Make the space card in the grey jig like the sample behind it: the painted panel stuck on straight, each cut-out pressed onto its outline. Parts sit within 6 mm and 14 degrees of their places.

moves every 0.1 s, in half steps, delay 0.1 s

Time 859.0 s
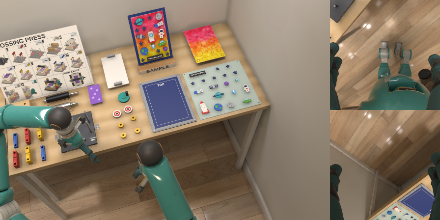C558 R485772351501600500414501550126t500425646i512574647m488574647e510749289 L413783386499600500587501450126t500575645i512426647m488426647e345751398

hold
R500496500 L500496500
R499488499e499490499 L500488500e508504510
R499476499e497478497 L500476497e512502514
R500466500e496466496 L499468499e512490511
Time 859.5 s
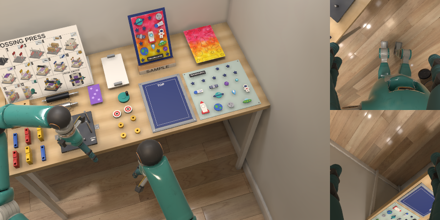C558 R485770351501600500414501550126t500425646i512574647m488574647e510749290 L413781386500600500587501450126t500575645i512426647m488426647e345752399

R500458500e494460497 L499458499e510482507
R499448499501500499500e491456498 L500448500501500499500e513476504
R499450499e491456498 L500450500e511474502
R500456500e494458497 L500456500e508470500
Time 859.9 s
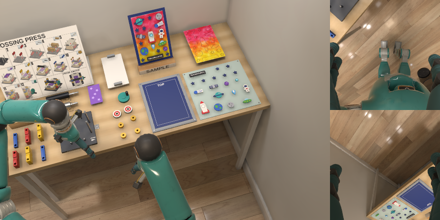C558 R485760351501600501414501550126t500425646i512574647m488574647e508740289 L413771386500600501587500450126t500575645i512426647m488426647e348748401

R501456499e493456496 L499456499e507466498
R500454497e493454496 L501454499e506464497
R499454499e493454496 L500454500e503458494
R500454500e493456496 L499456499e498456493
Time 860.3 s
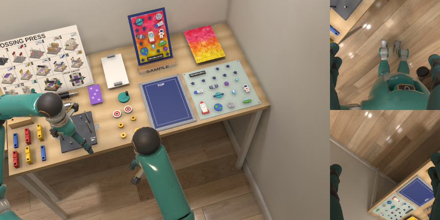C558 R485750350501600500414501550126t500425646i512574647m488574647e507730288 L413761386500600501587500450126t500575645i512426647m488426647e349741400

R500458500e496458496 L499458499e497456492
R499456499501500499500e496458496 L500456500e497456492
R499456499e496458496 L500456500501500499500e498456490
R500454497e494456495 L499456499e498456490
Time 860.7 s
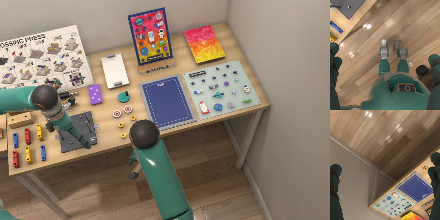C558 R484740350502600501414501550126t500425646i512574647m488574647e505721288 L413751386500600501587500450126t500575645i512426647m488426647e349731399

R500456497e494456495 L500458497e497456489
R499456499e493456496 L499456499e498454487
R500454500e491454495 L500454500e496454486
R500452500e490452493 L500454500e498452485
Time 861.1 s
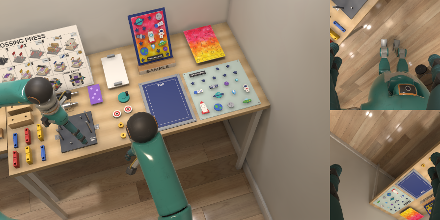C558 R484731350502600501414501550126t500425646i512574647m488574647e504711287 L413742385501600502587500450126t500575645i512426647m488426647e348722396

R500456500e488454492 L500456500501500501500e496454480
R501462501e484454491 L500462500e495456479
R503474503e484460491 L502474504e493464478
R503488506499500501500e487474496 L503488506497500500500e495474482
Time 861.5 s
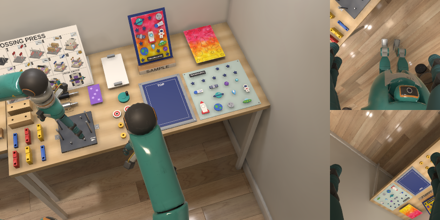C558 R484721350502600501414501550126t500425646i512574647m488574647e501700285 L413733385500600502587501450126t500575645i512426647m488426647e348711392

R503498508499500501500e494492503 L503498506497500500500
R506510508 L503510508497500503500
R503502503500500500500
hold
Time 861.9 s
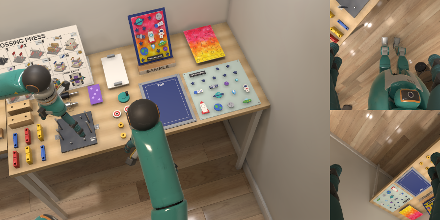C558 R485722351500600499414501550126t500425646i512574647m488574647e499698286 L414733387499600499587501450126t500575645i512426647m488426647e347709390

hold
hold
hold
hold
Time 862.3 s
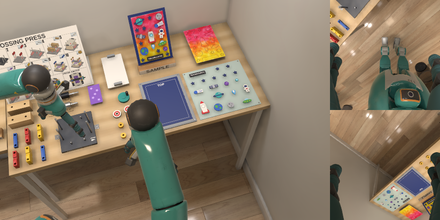C558 R485722351501600500414501550126t500425646i512574647m488574647e499698286 L413733387499600500587501450126t500575645i512426647m488426647e348708390

hold
hold
hold
hold
L501500499
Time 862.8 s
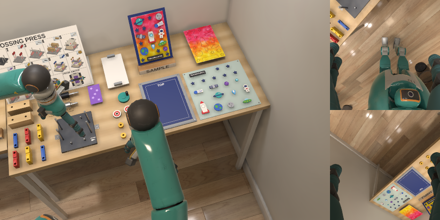C558 R485721351501600500414501550126t500425646i512574647m488574647e499698286 L413732387499600500587501450126t500575645i512426647m488426647e347708390

R500498500 L506510500500506497500
L516528501500518494500
L526548502500530492500
L537568498498540487500
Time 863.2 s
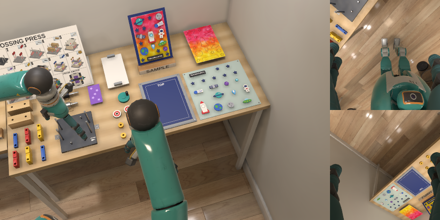C558 R485721351501600500414501550126t500425646i512574647m488574647e499698286 L416737387502600500582499443126t500575645i512426647m488426647e347710391

L544584494499552483500
L546594488500560479500e497558521
L549602479500568476500e492562520
L547604469501572472500e492570520
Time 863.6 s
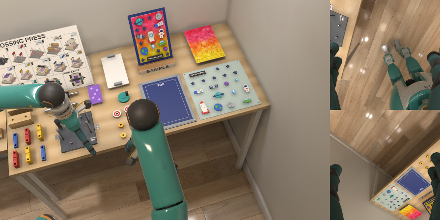C558 R485721351501600500414501550126t500425646i512574647m488574647e499698286 L426755385514599496552489415126t500575645i512426647m488426647e348722395

L545602460504574469500e490580520
L540592450505574464500e487578515
L533578443504570463500e483574509
L526566442505564462500e480570507
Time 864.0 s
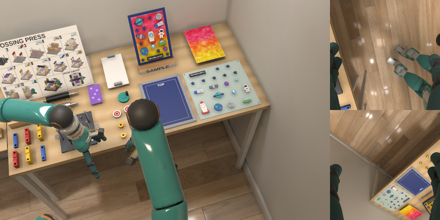C558 R485721351501600500414501550126t500425646i512574647m488574647e499698286 L436777376532594486497486401126t500575645i512426647m488426647e346737399

L520554442505556464500
L515540448507546469500
L511526458506536473500
L506516470503524481500
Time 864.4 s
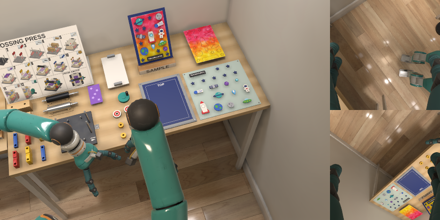C558 R485721351501600500414501550126t500425646i512574647m488574647e499698286 L440787364546585474457496410126t500575645i512426647m488426647e343751400

L502508483501512490500
hold
hold
hold
R499500501
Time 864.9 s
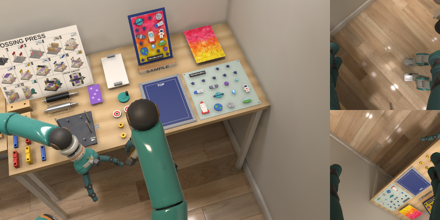C558 R485721351501600500414501550126t500425646i512574647m488574647e499698286 L441789361549582471449500414126t500575645i512426647m488426647e341755400

R496502502500496503500
R492506506503492506500
R485510511505488510500
R478512515508484512500e506504497
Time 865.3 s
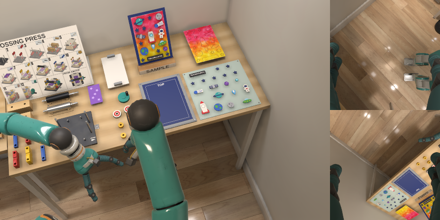C558 R484722352498600501412498547126t500425646i512574647m488574647e499698286 L440789361549582471450500414126t500575645i512426647m488426647e341755400

R473514518509480517500e505504494
R466514520514478521500e510508492
R459516522517474523500e511510494
R454514523520470526500e512512492
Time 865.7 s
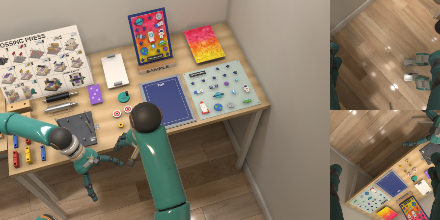C558 R477725356484598508407482532126t500425646i512574647m488574647e501700285 L440789361549582471450500414126t500575645i512426647m488426647e342756400

R450512525521470530500e514516494
R445510528524470533500e514516494
R439502528530470535500e514514488
R439500528533472538500e516518488
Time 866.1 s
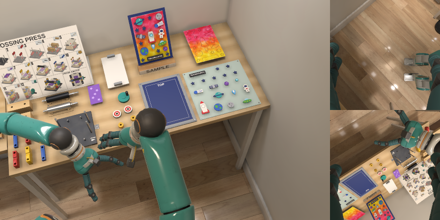C558 R465728362460590517409458505126t500425646i512574647m488574647e503702284 L441789361549582471450500414126t500575645i512426647m488426647e341755400

R439488528537476539500e516518488
R444484532539480541500e516520488
R449472532543486542500e516520488
R461468534543494542500e518522484
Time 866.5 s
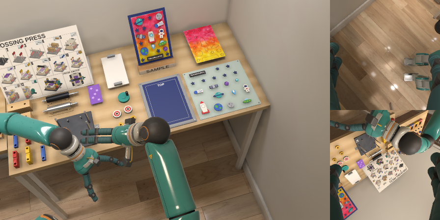C558 R451724369432567530427436476126t500425646i512574647m488574647e507706281 L441789361549582471450500414126t500575645i512426647m488426647e341756400

R472464537544502540500e517522481
R486466542544510538500e516520479
R505466545543520536500e516522482
R524472548538528532500e519528476
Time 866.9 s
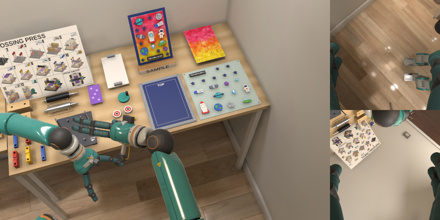C558 R446716378419532549445429456126t500425646i512574647m488574647e510710277 L441789361549582471450500414126t500575645i512426647m488426647e341755400

R539480549534536528500e516524477
R552484547528542523500e514522475
R562498545518548522500e513524482
R567508539509552519500e512520481
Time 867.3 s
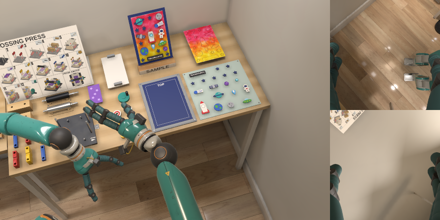C558 R455712389433504574446429455126t500425646i512574647m488574647e513715273 L440789361549582471450500414126t500575645i512426647m488426647e341755400

R571526532498552514500e510520483
R576554523488552508500e509520484
R577568510479550502500e508516483
R573598496467546497500e508516483
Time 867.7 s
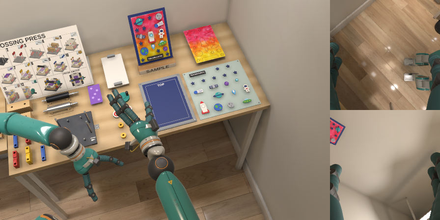C558 R472719395465502594440423480126t500425646i512574647m488574647e516720269 L441789361549582471450500414126t500575645i512426647m488426647e341755400

R564612480460540493500e508516480
R554624465453536490500e506516484
R541626448447528487500e505510483
R528632434441518487500e504510487
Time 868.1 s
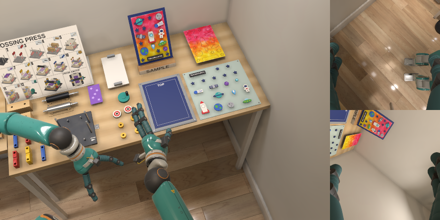C558 R485745390494533594435427522126t500425646i512574647m488574647e517723265 L441789361549582471450500414126t500575645i512426647m488426647e341755400

R517624418440512486500e503508484
R508616408439504487500e503510484
R499608400439498490500e504510487
R492592396441494490500e502506489
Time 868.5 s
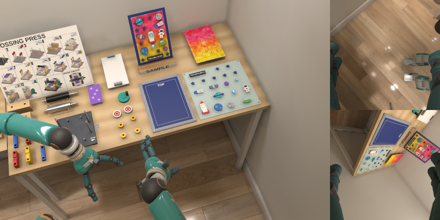C558 R489772371504570571431451553126t500425646i512574647m488574647e518726262 L440789361549582471450500414126t500575645i512426647m488426647e341755400

R488582392443490491500e504508487
R485562395447486495500e502506486
R484554399450484498500e501508493
R484540407456484498500e500506497
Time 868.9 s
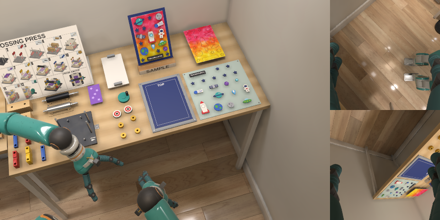C558 R486789347504592538424478561126t500425646i512574647m488574647e519727258 L440789361549582471450500414126t500575645i512426647m488426647e341755400

R485530416460484499500e500504497
R485522427466484502500e500504497
R487514437472486501500e500504497
R490512448476490503500
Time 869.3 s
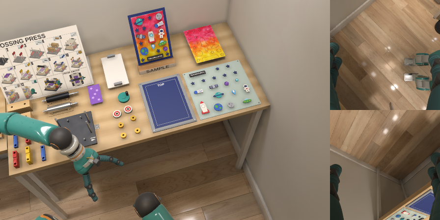C558 R483795329501599512417494555126t500425646i512574647m488574647e519728256 L441789361549582471450500414126t500575645i512426647m488426647e341755400

R493506464482492502500
R496504478489494501500
R497502489
hold
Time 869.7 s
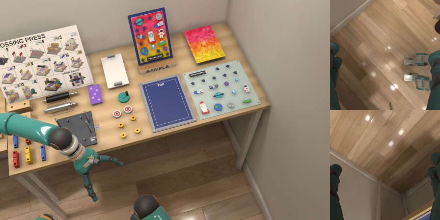C558 R481796321500600500414500551126t500425646i512574647m488574647e519729256 L441789361549582471450500414126t500575645i512426647m488426647e341755400

hold
R501500501
hold
B501499501
B505497505
B510493510
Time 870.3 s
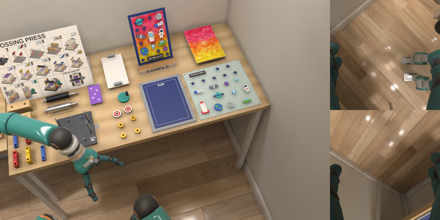C558 R481796321500600500414500550126t500425646i512574647m488574647e519729256 L441789361549582471450500414126t500575645i512426647m488426647e342755400

B517489516
B523485521
B529482527
B534479532
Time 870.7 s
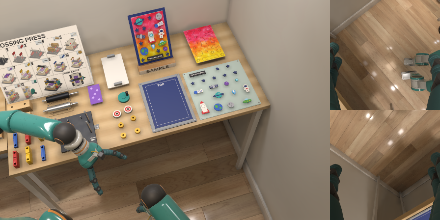C558 R488796330500600501411500546126t500425646i512574647m488574647e527729266 L445789368551582474454500411126t500575645i512426647m488426647e343755401

B538476536
B543473540
B547471544
B551469548
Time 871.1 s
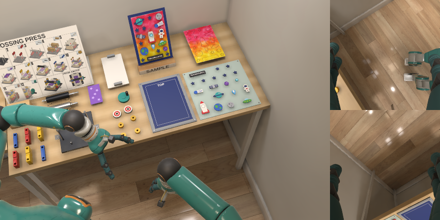C558 R499796351500600501407500536126t500425646i512574647m488574647e545729290 L452789384554582480465500406126t500575645i512426647m488426647e347755406

B553467550
B555466552
B558465554
B559465555
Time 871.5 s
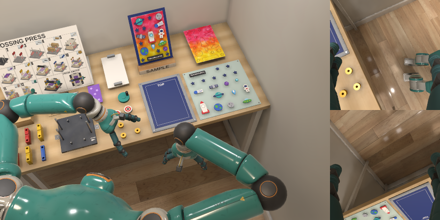C558 R511796382500600501402500521126t500425646i512574647m488574647e565729327 L460789407556582488479500402126t500575645i512426647m488426647e353755412

B560464556
B559464555
B558465554
B556466552
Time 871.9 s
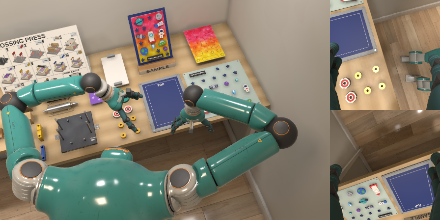C558 R519796417500600500400500504126t500425646i512574647m488574647e581729371 L464789433557582498496500400126t500575645i512426647m488426647e357755420

B554467551
B551469549
B548471545
B544473541
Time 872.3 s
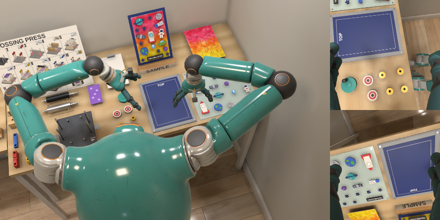C558 R520796449500600500401500489126t500425646i512574647m488574647e588729414 L463789457557582506511500401126t500575645i512426647m488426647e360755428

B540475538
B535477533
B530480528
B524484523
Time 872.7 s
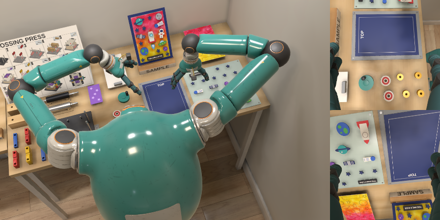C558 R518796472500600500402500479126t500425646i512574647m488574647e590729447 L461789474556582512522500402126t500575645i512426647m488426647e361755434

B518488518
B512492512
B507496506
hold
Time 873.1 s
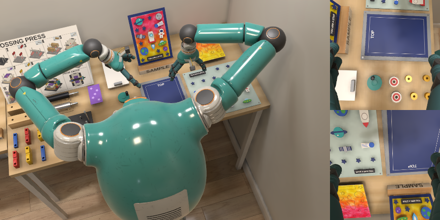C558 R516796482500600500403500474126t500425646i512574647m488574647e589729463 L459789481555582515526500404126t500575645i512426647m488426647e362755437

hold
hold
hold
hold
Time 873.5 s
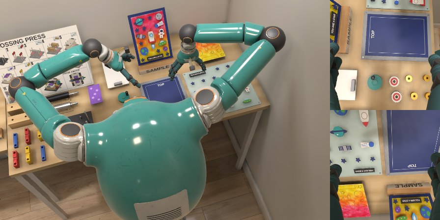C558 R516796482500600500403500474126t500425646i512574647m488574647e589729464 L459789481555582515526500404126t500575645i512426647m488426647e362755437

hold
Rt500495498i500505498m500505498
Rt500486492i500515493m500514493
Rt500478485i500523486m500523486
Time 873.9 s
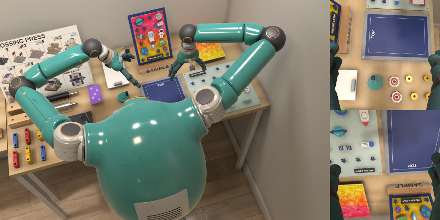C558 R516796482500600500403500474126t500423645i512576646m488576646e589729464 L459789481555582515526500404126t500575645i512426647m488426647e362755437

Rt500478482i500523484m500524484
Ri500516487
Rt500492492
Ri500504497
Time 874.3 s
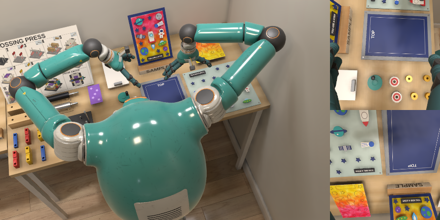C558 R516796482500600500403500474126t500400627i512600630m488600631e589729464 L459789481555582515526500404126t500575645i512426647m488426647e362755438

hold
R503500503t500504504i500496502m500496502 Lt500496500i500504500m500504500
R515506516t500502502i500496503m500498501 Lt500488500i500512500m500512500
R530512535501500501500t500509507i500492506m500494505 Lt500488500i500512500m500512500
R547520556503500500500t500501501i500499501m500499501 Lt500490500i500511500m500511500
